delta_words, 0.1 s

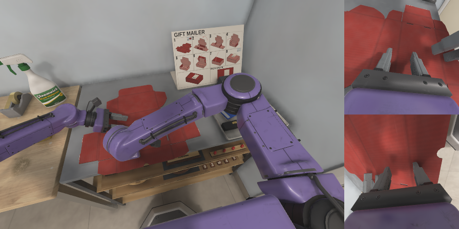R -151 518 253, -10 91 40, 22 41 -88, 59. L -216 516 363, 82 53 21, 25 0 -97, 50. Base. Head -12 51. Camera 548, 0 78 63, 100 0 0

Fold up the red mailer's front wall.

R right 4 down 4 near 14 tipnear 1 open 1 L right 16 down 8 away 3 tipaway 0 B500500500 E501500
